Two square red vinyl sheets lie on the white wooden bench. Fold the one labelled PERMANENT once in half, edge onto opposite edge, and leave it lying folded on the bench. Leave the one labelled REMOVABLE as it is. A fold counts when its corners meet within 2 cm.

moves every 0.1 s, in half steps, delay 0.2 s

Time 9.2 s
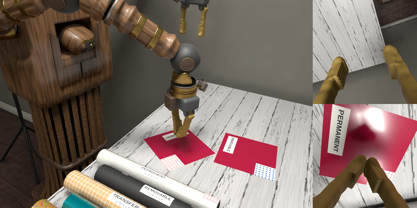C528 R522602390500600501548500412000e452509394 L535550467500600500419500558055e488463522

hold
hold
L494498505
R495498503
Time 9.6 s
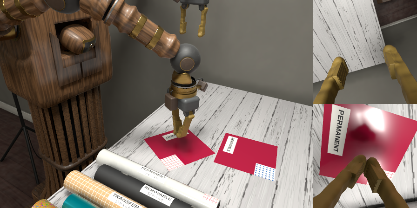C528 R522602390500600501548500412000e452509395 L535550467500600500419500558055e488463522

L494496505
hold
hold
R495498503
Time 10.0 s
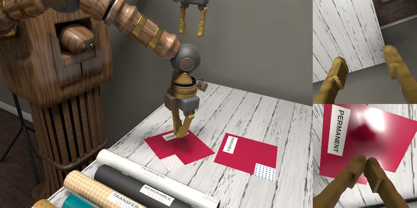C528 R522602390500600501548500412000e452509395 L535550467500600500419500558055e487462523

hold
hold
R494504505498502499540
R494512507498502499540e513550498
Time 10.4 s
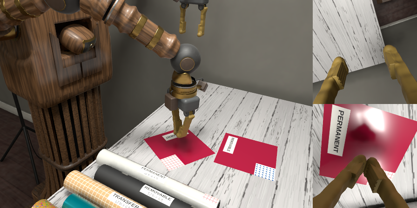C528 R522602390500600501548500412000e452509395 L535550467500600500419500558055e487462523

R491522508498502499540e518556497
R492528506498500499540
R493532502498500499540
R495534503500500500540
